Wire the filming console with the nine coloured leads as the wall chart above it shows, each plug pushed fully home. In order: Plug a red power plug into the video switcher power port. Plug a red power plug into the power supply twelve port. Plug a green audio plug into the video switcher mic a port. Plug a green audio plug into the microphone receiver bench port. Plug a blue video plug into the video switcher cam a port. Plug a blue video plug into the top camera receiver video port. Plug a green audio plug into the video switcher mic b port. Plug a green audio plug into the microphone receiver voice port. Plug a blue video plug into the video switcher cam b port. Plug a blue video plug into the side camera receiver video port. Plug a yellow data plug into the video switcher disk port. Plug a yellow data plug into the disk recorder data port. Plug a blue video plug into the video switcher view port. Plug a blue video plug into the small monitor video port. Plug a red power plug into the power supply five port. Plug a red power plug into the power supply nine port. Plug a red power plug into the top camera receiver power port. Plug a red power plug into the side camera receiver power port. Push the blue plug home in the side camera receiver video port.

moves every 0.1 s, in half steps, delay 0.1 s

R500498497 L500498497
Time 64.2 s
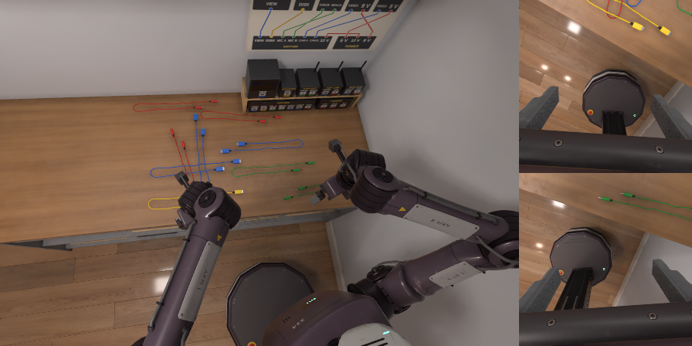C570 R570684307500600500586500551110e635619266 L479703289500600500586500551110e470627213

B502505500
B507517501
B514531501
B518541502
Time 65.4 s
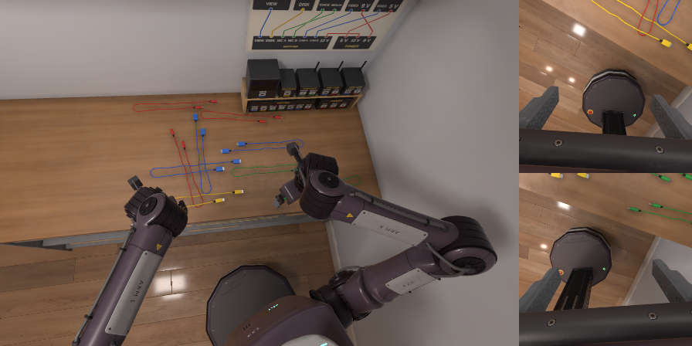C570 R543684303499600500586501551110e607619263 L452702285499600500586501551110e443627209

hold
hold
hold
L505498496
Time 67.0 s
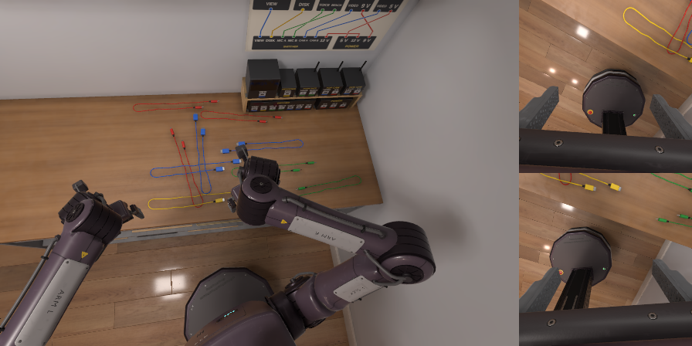C570 R514684300500600500586500551110e580620260 L423703281500600500586500552110e415627205

hold
hold
hold
hold
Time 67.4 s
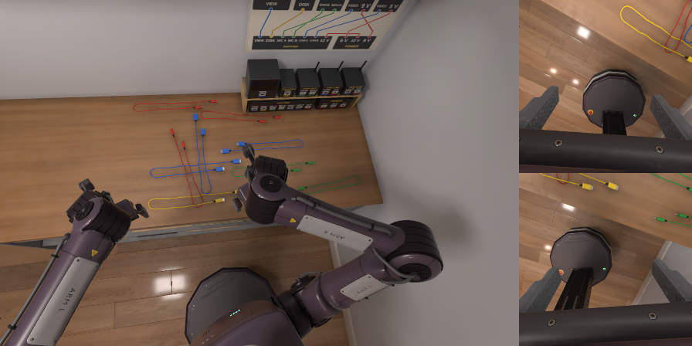C570 R514684300500600500586500551110e580619260 L423703282500600500586500552110e415627206

hold
hold
hold
hold
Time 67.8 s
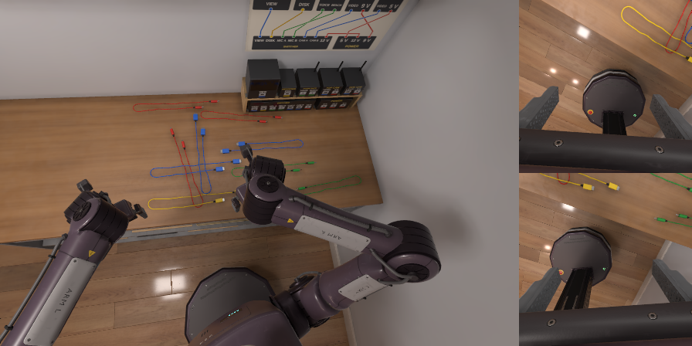C570 R515684300500600500586500551110e580619260 L424702282500600500586500552110e415627206

R499500498
R500502503501498502500
R501506507501494504500
R503510513499488506500
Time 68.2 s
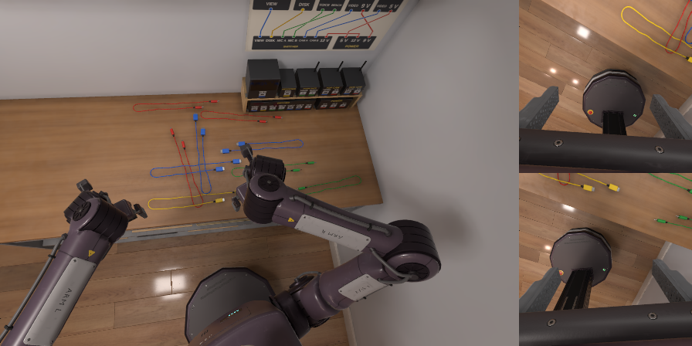C570 R514685301499600500585501553110e581620261 L423703282500600500586500552110e415627206

R504514518499486508500
R503520523502482512500
R501526527501478514500
R501530530502476516500
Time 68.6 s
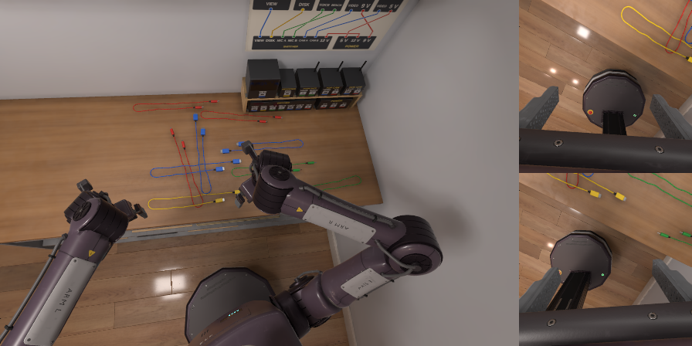C570 R515690307490600499576508564110e586625265 L424703282500600500586500552110e415627206

R499536534503474520500
R496542534505472522500e536540523
R492546535507472525500e535544521
R486550534510470528500
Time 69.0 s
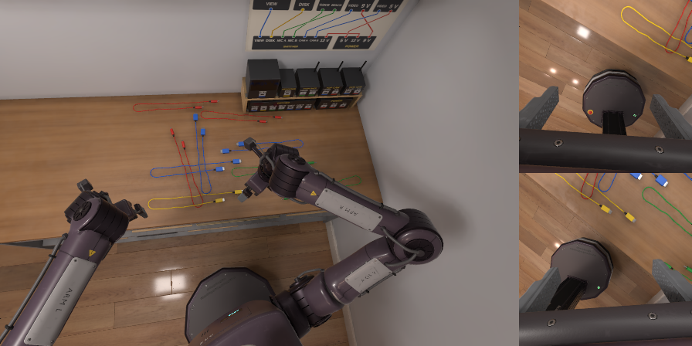C570 R514699315474597498559517579110e594634269 L424703282500600500586500552110e415627206

R482554532511470530500
R477556529513472533500
R470558526517472538500
R465558523518474539500e539582517
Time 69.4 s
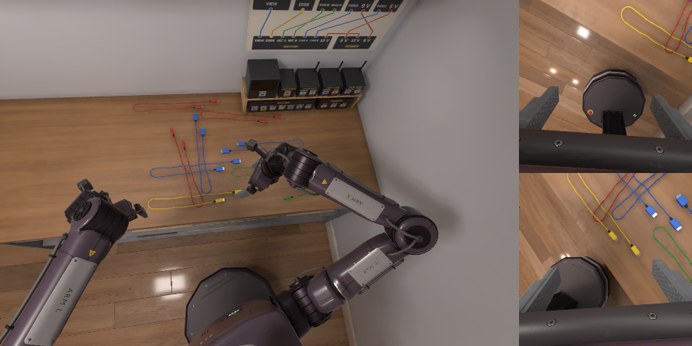C570 R509712322451587498534521592110e604650275 L424702282500600500586500552110e415627205

R459558520521478539500e534584514
R454554513525482541500e530592509
R451550509526488543500e530600502
R448544505526494543500
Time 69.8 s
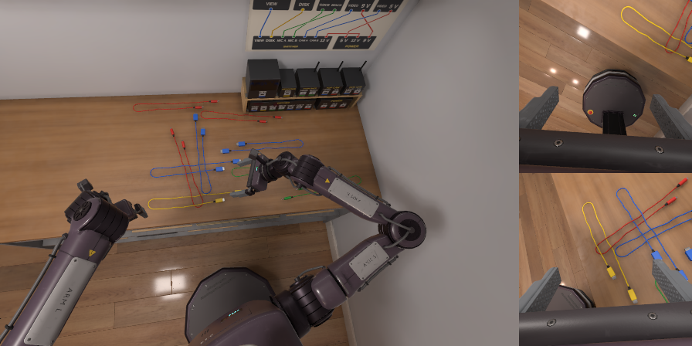C570 R499724326426568503515512598110e611670277 L424703282500600500586500552110e415627205

R446540502528498542500
R447536501528504542500e508610488
R450528499525512539500e504622479
R452522495521518537500
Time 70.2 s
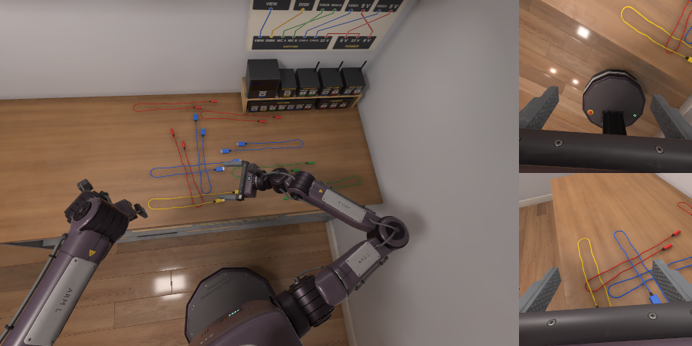C570 R487733327410540516516497599110e613694274 L424702282500600500586500552110e415627205

R459522494516522533500
R466520496509528531500
R472520500501530527500
R477524500496532524500
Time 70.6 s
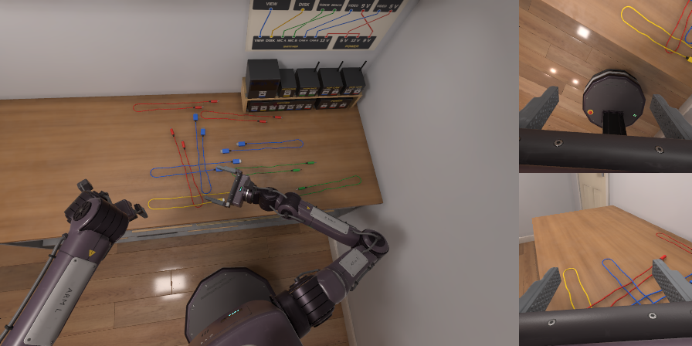C570 R479738327408517536536496593110e610716266 L424702282500600500586500552110e415627205

R482526499490532523500
R483530495483532521500
R487534493481532518500
R487536490480530516500
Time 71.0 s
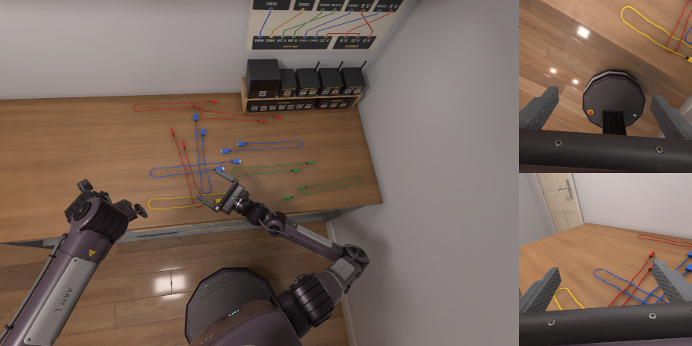C570 R475745327418509556557513581110e601734255 L424702282500600500586500552110e415627206

R487534487478526515500
R486534483477524513500
R487534480476524511500
R487532477477522510500
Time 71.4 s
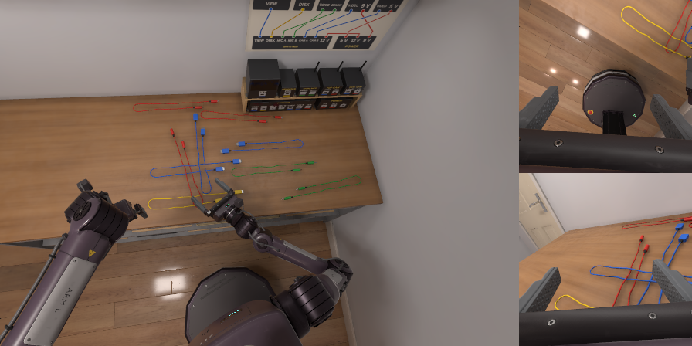C570 R472753323429512569569533565110e591745244 L424703282500600500586500552110e415627206

R486528476479518509500
R486526476479516506500
R486522476481514505500
R487518477484510505500e463520466
